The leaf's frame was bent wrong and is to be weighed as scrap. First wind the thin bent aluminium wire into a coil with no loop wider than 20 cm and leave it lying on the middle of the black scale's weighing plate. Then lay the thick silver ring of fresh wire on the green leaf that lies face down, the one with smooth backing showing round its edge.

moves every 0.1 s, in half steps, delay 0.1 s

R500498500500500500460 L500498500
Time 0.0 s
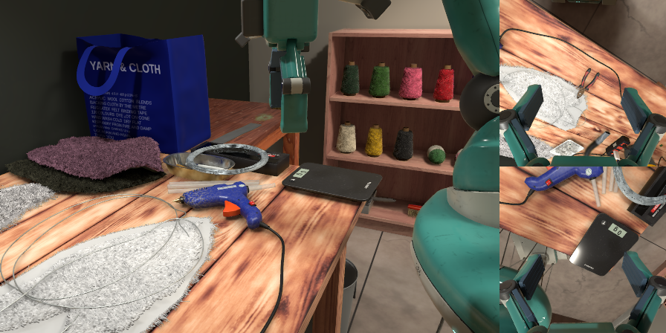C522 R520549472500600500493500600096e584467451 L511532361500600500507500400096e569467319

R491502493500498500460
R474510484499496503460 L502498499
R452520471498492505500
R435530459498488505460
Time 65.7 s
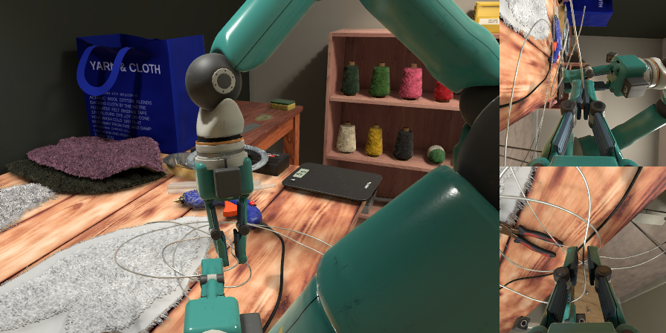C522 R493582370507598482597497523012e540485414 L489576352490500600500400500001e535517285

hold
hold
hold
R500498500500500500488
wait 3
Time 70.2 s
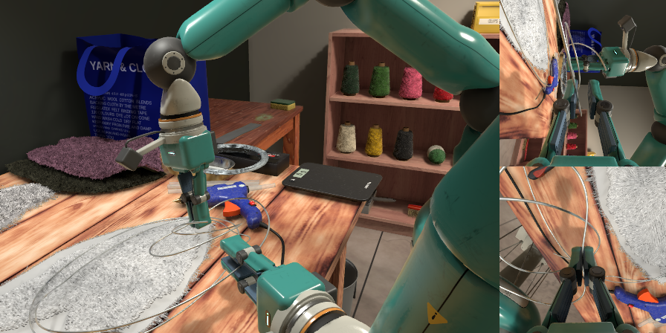C522 R480578389512599488430517569001e535491420 L496571353447500585500400500014e542503283

hold
hold
L508498488
L517498478
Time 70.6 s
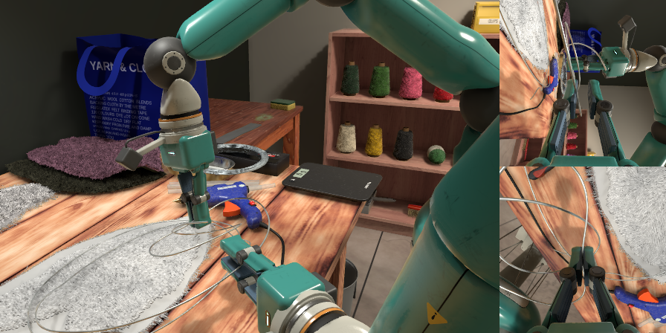C522 R480578389512599488430517569001e535491420 L496571352448500585500400500014e542503283

L512496482
hold
L500498500
hold
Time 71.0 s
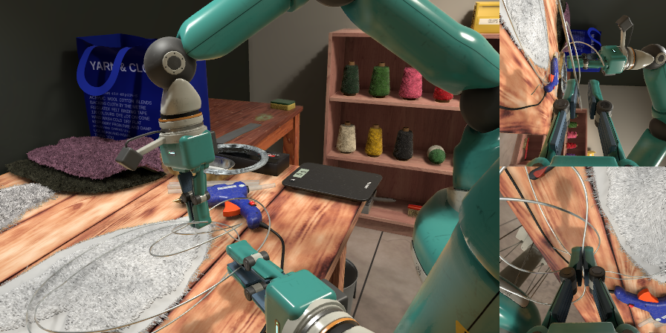C522 R480578389512599488430517569001e535491420 L498571349447500585500400500014e544503280

hold
hold
hold
hold
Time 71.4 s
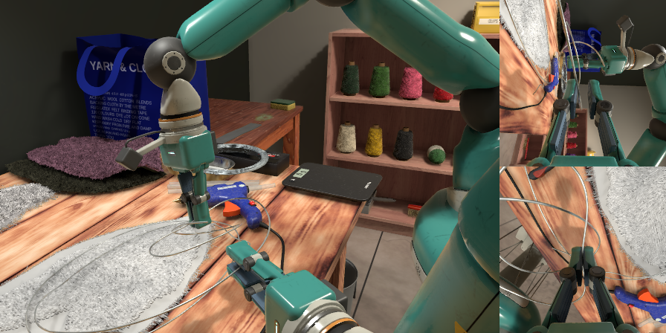C522 R480578389512599488430517569001e535491420 L498571349447500585500400500014e544503280

L503498501501502502486
hold
L502496499500500500500
L502496499
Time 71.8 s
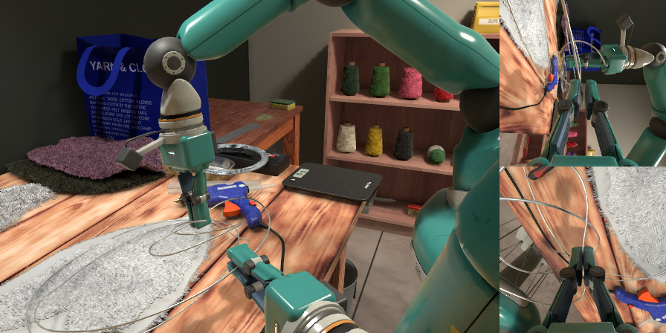C522 R480578389512599488430517569001e535491420 L498571350448499586501400500002e544504280

hold
hold
hold
hold
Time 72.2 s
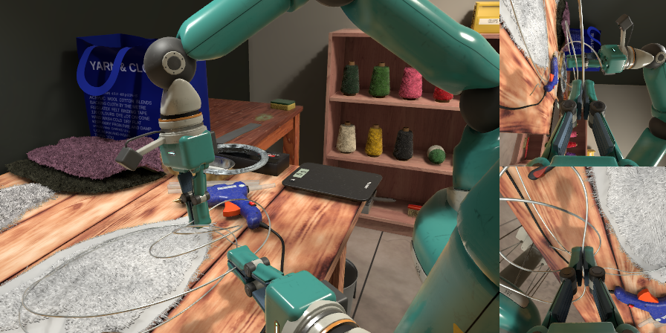C522 R480578389512599488430517569001e535491420 L498571349448500585500400500000e544503280

hold
R497496493498478501500
R493496481496456506500
R491498467494434511500
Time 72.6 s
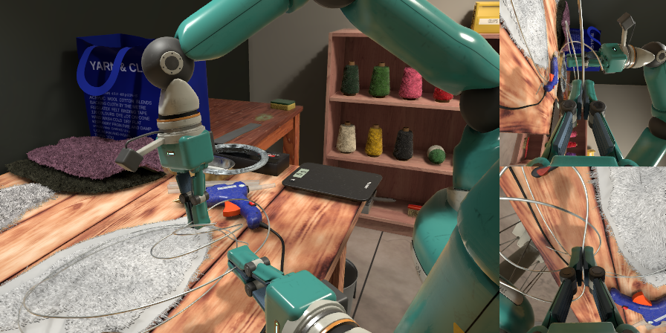C522 R479578388513599488422517561001e534492419 L498571350448500585500400500000e544503280

R490498459491418516500
R495498459490412519500
R499498460488410518500
R502498461486408514500
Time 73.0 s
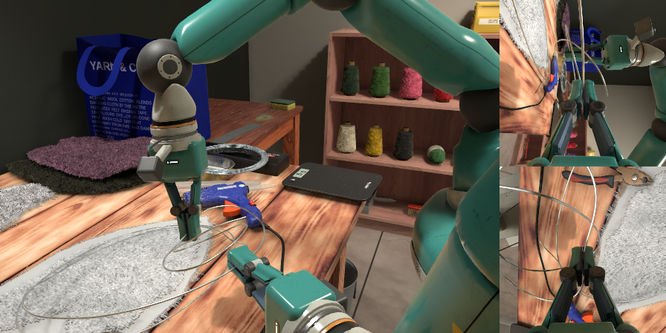C522 R478578379508599488400508505000e534493415 L498571350448500585500400500000e544503280

R502498463488406509500
R507498469491406504500
R512496476493404503500
R517494483491404504500
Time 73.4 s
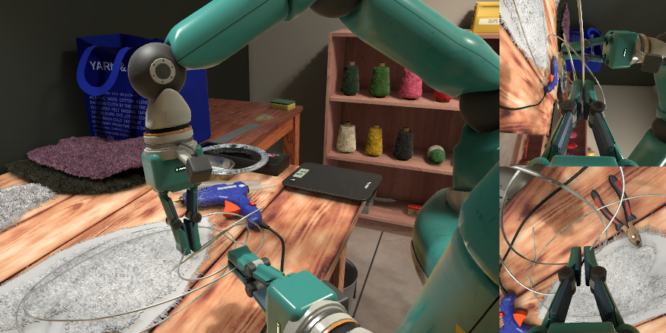C522 R478578372512598486421501439004e532495410 L498571349447500585500400500000e544503280

R521494488490406506500
R522494491488404507500
R520494496487404505500
R516492496488420503500
